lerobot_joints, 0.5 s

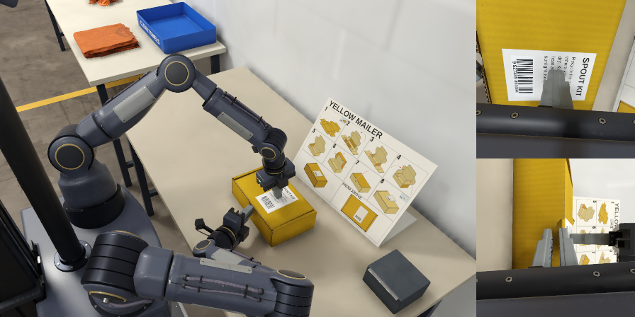R joints 36 88 27 122 -38 -70 29, 468 -24 71, 86 49 -18, 15 9 98, 8. L joints -16 66 13 72 -45 51 -39, 574 -24 92, 16 0 -99, 99 -1 16, 0. Torso joints 558. Base. Camera 71 -668 972, 36 65 -67, 87 -49 0
{"right_j1.pos": 36.5, "right_j2.pos": 88.0, "right_j3.pos": 27.1, "right_j4.pos": 122.2, "right_j5.pos": -38.2, "right_j6.pos": -69.8, "right_j7.pos": 29.4, "right_grip.pos": 8, "left_j1.pos": -16.1, "left_j2.pos": 66.5, "left_j3.pos": 12.7, "left_j4.pos": 71.7, "left_j5.pos": -45.3, "left_j6.pos": 50.5, "left_j7.pos": -39.0, "left_grip.pos": 0, "t1.pos": 558.0, "forward.pos": 0.0, "left.pos": 0.0, "turn_left.pos": 0.0}

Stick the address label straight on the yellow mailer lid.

{"right_j1.pos": 36.3, "right_j2.pos": 87.9, "right_j3.pos": 27.4, "right_j4.pos": 122.0, "right_j5.pos": -37.9, "right_j6.pos": -69.6, "right_j7.pos": 29.5, "right_grip.pos": 8, "left_j1.pos": -17.3, "left_j2.pos": 63.9, "left_j3.pos": 11.5, "left_j4.pos": 79.8, "left_j5.pos": -46.0, "left_j6.pos": 47.0, "left_j7.pos": -34.5, "left_grip.pos": 0, "t1.pos": 557.7, "forward.pos": -0.2, "left.pos": 0.0, "turn_left.pos": 0.0}
